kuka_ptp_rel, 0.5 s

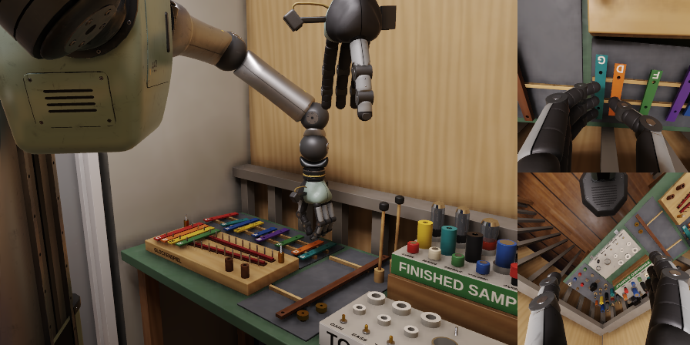R joints 132 18 -104 117 -71 35 100, 410 -33 466, 0 0 -100, 0 100 0, 126, tips 0 -75 145, 23 74 147, 0 74 147, -23 74 147. L joints 76 68 -114 86 -53 -3 60, 439 496 70, 0 0 -100, -66 75 0, 13, tips 0 16 145, 23 -14 147, 0 -14 146, -23 -14 147. Torso joints 913. Base. Camera 251 -706 531, 3 97 -24, 100 -4 -3

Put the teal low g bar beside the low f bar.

L: PTP_REL {A1 -2.31, A2 -3.32, A3 0.18, A4 -4.32, A5 1.88, A6 1.09, A7 -0.28}
